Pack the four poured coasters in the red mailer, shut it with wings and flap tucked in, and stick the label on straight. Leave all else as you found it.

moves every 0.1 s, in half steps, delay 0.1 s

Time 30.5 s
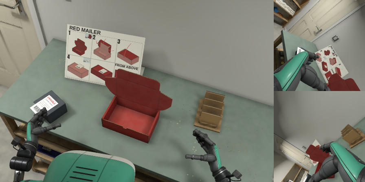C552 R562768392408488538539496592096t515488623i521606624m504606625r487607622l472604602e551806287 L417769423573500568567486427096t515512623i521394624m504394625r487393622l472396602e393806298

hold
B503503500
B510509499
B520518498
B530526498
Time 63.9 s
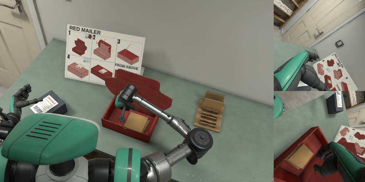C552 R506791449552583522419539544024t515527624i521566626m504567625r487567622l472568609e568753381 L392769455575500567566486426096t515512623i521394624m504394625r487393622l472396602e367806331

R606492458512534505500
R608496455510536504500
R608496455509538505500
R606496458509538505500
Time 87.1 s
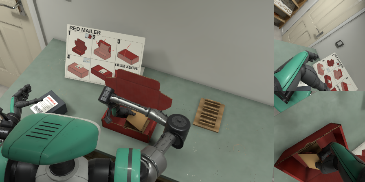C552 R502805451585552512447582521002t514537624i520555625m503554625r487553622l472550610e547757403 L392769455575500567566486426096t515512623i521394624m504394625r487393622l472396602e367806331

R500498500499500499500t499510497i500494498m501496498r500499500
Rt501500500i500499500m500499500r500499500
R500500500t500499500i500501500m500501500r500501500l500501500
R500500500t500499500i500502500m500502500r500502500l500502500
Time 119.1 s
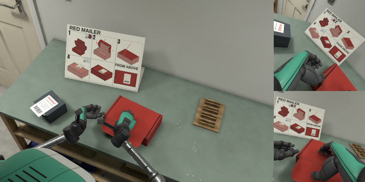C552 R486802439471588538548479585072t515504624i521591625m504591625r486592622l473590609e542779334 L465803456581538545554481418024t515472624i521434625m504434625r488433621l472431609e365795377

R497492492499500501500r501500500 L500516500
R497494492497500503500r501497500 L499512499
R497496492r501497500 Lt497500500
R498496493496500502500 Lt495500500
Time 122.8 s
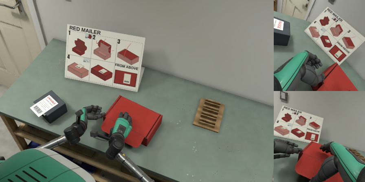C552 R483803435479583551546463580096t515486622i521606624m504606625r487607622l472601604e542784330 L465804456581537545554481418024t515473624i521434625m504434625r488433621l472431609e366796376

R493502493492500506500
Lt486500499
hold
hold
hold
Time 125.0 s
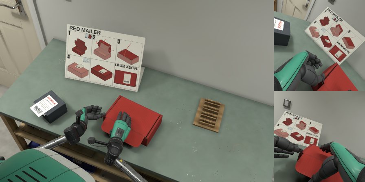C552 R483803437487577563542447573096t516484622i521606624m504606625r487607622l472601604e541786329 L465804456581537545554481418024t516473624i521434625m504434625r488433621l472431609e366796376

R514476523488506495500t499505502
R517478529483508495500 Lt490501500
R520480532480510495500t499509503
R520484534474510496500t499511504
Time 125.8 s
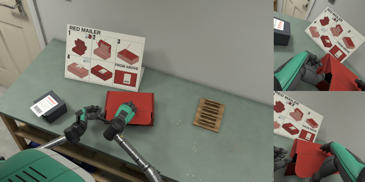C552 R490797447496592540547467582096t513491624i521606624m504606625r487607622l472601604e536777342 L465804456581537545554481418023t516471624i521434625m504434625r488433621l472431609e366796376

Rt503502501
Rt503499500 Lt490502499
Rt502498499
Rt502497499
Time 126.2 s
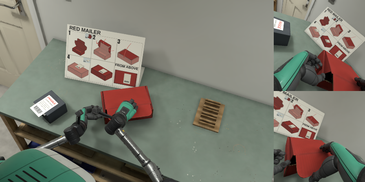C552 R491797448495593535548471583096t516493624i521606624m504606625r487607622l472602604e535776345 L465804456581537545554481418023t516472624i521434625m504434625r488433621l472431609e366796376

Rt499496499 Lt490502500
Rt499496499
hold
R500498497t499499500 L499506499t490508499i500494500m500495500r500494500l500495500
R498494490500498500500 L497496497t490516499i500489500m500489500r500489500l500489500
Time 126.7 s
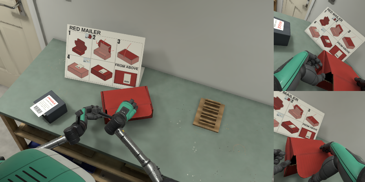C552 R491797448495593536548471583096t516488623i521606624m504606625r487607622l472602604e535776345 L465804456581537545554481418025t516473624i521433625m504433625r488432621l472430609e366796376

R495484479502496504500e516496488 L496488499499502504500t490524498i500484500m500484500r500485500l500485500
R484470467505492513500e526496480 L494482503497504506500t494527497i500483500m500483500r500485501l501486500
R471454460508486518500 L493482507496506507500t503520499i500483500m500483500r500483500l501488498
R460446458508482524500 L495492509495508509500t508512501i500485500m500483500r500482500l500488496e491478522
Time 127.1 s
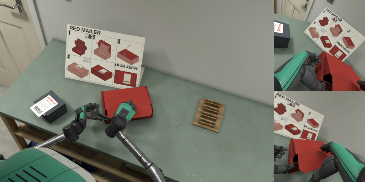C552 R487791442486591538545472585096t515488623i521606624m504606625r487607622l472602604e539775341 L464802457581541542553481417075t507502622i521412626m504412626r488412622l473411609e365794378

R460448464507480522500 L496498513493508510500t508507501i500483499m500483500r500482499l499487494
R468462473505484518500 L498500514493508510500t505506500i500488499m501487500r500488500l499488495
R479476484503490511500 L496500513493508510500i500493499r500493500
R491488492502496507500 L498502511493510510500l499494497
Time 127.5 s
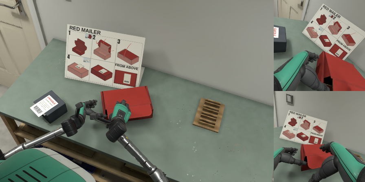C552 R480782436470587539539473588096t515488623i521606624m504606625r487607622l472602604e542776338 L463802459580549535549481415096t515511623i521395624m504394626r488394622l472399604e363790382

L498500511493510510500
L498500511493508510500
L496500513493508510500
L496500513493510510500
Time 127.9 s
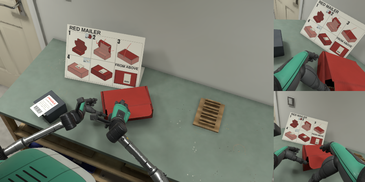C552 R479782435469586539539474588096t515488623i521606624m504606625r487607622l472602604e542776337 L463802461579555528545480413096t515512623i522394624m504394626r488393622l472396603e363788384

L496500513492510512500
L499498513493508510500
R500500500 L499500513493508510500
L498502511493508510500
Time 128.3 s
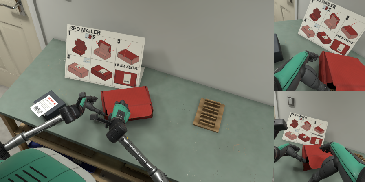C552 R480782435469586539539474588096t515488623i521606624m504606625r487607622l472602604e542776337 L463802464575563519540479411096t515512623i522394624m504394626r488393622l472396602e365784388

L498500511493508510500
L498500511493510510500
L499500513493508510500
L501500511495506509500
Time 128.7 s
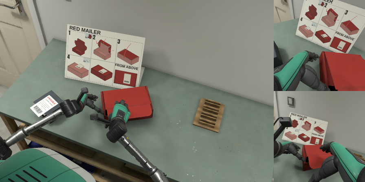C552 R479782435469586539539474588096t515488623i521606624m504606625r487607622l472602604e542776338 L462803466572568512536478410096t515512623i522394624m504394626r488393622l472396602e366782390

L502502507497504506500
L503504506
L506504503
L506504503
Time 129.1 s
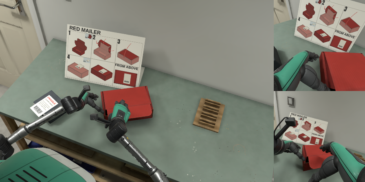C552 R479782435469586539539474588096t515488623i521606624m504606625r487607622l472602604e542776338 L463804467570571509535477409096t515512623i522394624m504394626r488393622l472396602e368781392

L503502503e500494503
hold
hold
hold
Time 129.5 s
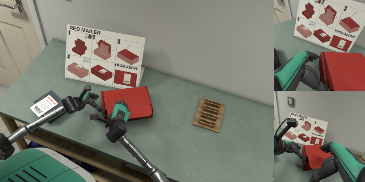C552 R480782436469586539539474588096t515488623i521606624m504606625r487607622l472602604e542776337 L463804468570571509535477409096t515512623i522394624m504394626r488393622l472396602e368780393

R500500500
hold
L501498499
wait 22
L501508499500502500500
L504516498500504500500
L504520498499504499500
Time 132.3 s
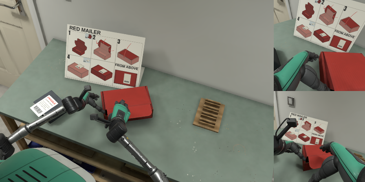C552 R479782436469586539539474588096t515488623i521606624m504606625r487607622l472602604e542776337 L463804468570571509535477409096t515512623i522394624m504394626r488393622l472396602e369780393

L503518500499506499500
L504514501500510500500
L507510504501516501500
L512508505501522501500t496498500
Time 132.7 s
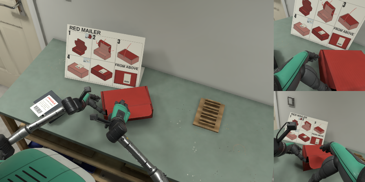C552 R479782435469586539539474588096t515488623i521606624m504606625r487607622l472602604e542776337 L464807468571570505530476408096t519514623i522394624m504394626r488393622l472396602e369781392

L514508505501526501500t494498500
L517506505500532503500t493497501
L520508505500536503500t492496501
L520508505501536501500t492496501
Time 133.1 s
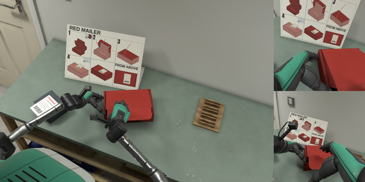C552 R479782435469586539539474588096t515488623i521606624m504606625r487607622l472602604e542776337 L467807468571570492512476404096t519514622i521393624m504394626r488393622l472396602e370779394

L520508502500536500500t491496501i500502501
L520506499500536500500t490496501
L517506499501532501500t490495500
L514506499501526501500i501503501
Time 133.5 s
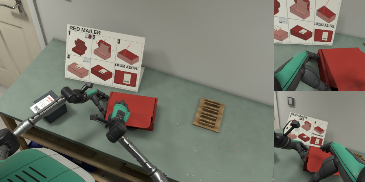C552 R479782435469586539539474588096t515488623i521606624m504606625r487607622l472602604e542776337 L471807469567570474488476404096t517513623i521393624m504394626r488393622l472396602e375777397

L511500499503520500500t500499500
L507500498503512500500t505503500
Lt506503500
L501498499500502500500t504502500
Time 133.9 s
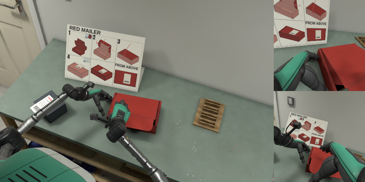C552 R479782436469587539539474588096t515488623i521606624m504606625r487607622l472602604e542776337 L473808468562570465474477406096t511510623i521395624m504394626r488393622l472396602e379776399

hold
Li501501500
hold
hold
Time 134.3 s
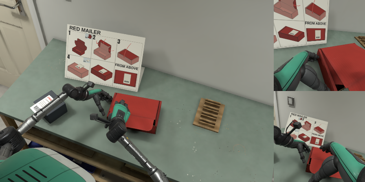C552 R479782436469586539539474588096t515488623i521606624m504606625r487607622l472602604e542776337 L473808468562570465473477406096t515512623i521395624m504394626r488393622l472396602e379776399

hold
Li501502501
Li501504501
Li501505501
Li501506502
Li501505502
Li501505502
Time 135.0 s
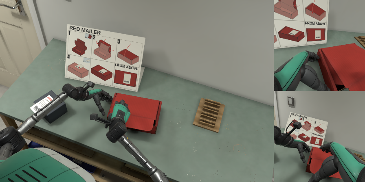C552 R479782436469587539539474588096t515488623i521606624m504606625r487607622l472602604e542776337 L473808468562570465474477406096t515512623i521398625m504394626r488393622l472396602e379776399

Li501505501
Li501504501
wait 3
Li501501500
hold
hold
Li501501500
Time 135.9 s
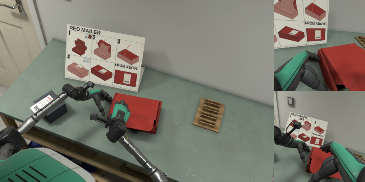C552 R479782436469587539539474588096t515488623i521606624m504606625r487607622l472602604e542776337 L473808468562570465474477406096t515512623i521402626m504394626r488393622l472396602e379776399

hold
hold
Li501503501
hold
hold
Li500501500
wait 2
Li500502501
hold
Li501501500
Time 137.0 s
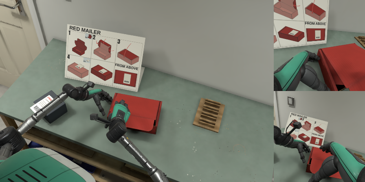C552 R479782436469586539539474588096t515488623i521606624m504606625r487607622l472602604e542776337 L473808468562570465473477406096t515512623i521403626m504394626r488393622l472396602e379776399

hold
Li501500499
Li501500500
hold
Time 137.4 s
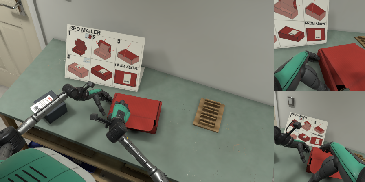C552 R479782436469587539539474588096t515488623i521606624m504606625r487607622l472602604e542776337 L473808468562570465473477406096t515512623i521402626m504394626r488393622l472396602e379776399

hold
Li500501500
Li500502501
Li500501500
Li500502501
Li501501500
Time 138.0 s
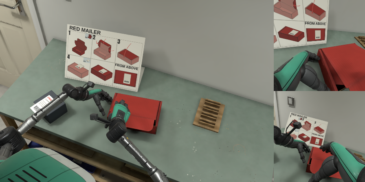C552 R479782436469586539539474588096t515488623i521606624m504606625r487607622l472602604e542776337 L473808468562570465473477406096t515512623i521403626m504394626r488393622l472396602e379776399

hold
Li501500500
Li501500500
hold
Li501499500
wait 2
Li500499499
hold
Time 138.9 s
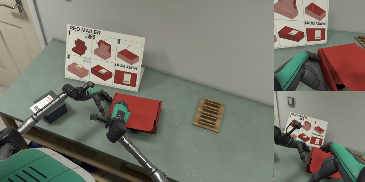C552 R479782436469586539539474588096t515488623i521606624m504606625r487607622l472602604e542776337 L473808468562570465473477406096t515512623i521402626m504394626r488393622l472396602e379776399

Li500498499
Li500501501
Li500502501
Li500502500
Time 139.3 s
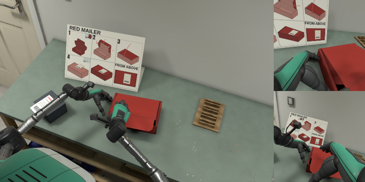C552 R479782436469586539539474588096t515488623i521606624m504606625r487607622l472602604e542776337 L473808468562570465473477406096t515512623i521401626m504394626r488393622l472396602e379776399

Li501500500
hold
Li501500500
Li501499500
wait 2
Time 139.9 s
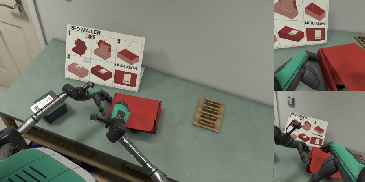C552 R479782436469586539539474588096t515488623i521606624m504606625r487607622l472602604e542776337 L473808468562570465473477406096t515512623i521402626m504394626r488393622l472396602e379776399

Li500499499
hold
Li500498499
Li500501501
Li500502501
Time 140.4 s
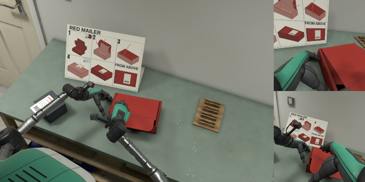C552 R479782436469586539539474588096t515488623i521606624m504606625r487607622l472602604e542776337 L473808468562570465473477406096t515512623i521401625m504394626r488393622l472396602e379776399

Li500502501
Li501500500
hold
Li501499499
Li501498499
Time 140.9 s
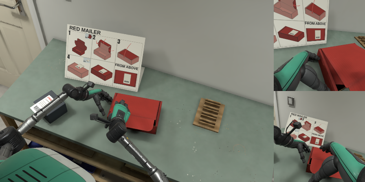C552 R479782436469586539539474588096t515488623i521606624m504606625r487607622l472602604e542776337 L473808468562570465473477406096t515512623i521402626m504394626r488393622l472396602e379776399

R501502501 L500494500
R504508504500498500500 L497482500500498500500i500501501
R509512505501494499500 L497472500500494500500i500502501
R510514507501494499500 L503476494502484504500i500497499
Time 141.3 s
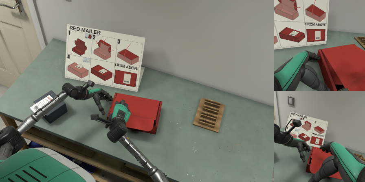C552 R480783436469587539538474589096t515488623i521606624m504606625r487607622l472602604e542776337 L472806468562570466474477406096t515512623i521401626m504394626r488393622l472396602e379776399

R510518507500492500500 L509486490502474507500i500493498e485490502
R513524509500490500500 L512494490502472507500
R518530513503488500500 L511498491502478504500
R521534516503488500500 L508504494500486503500
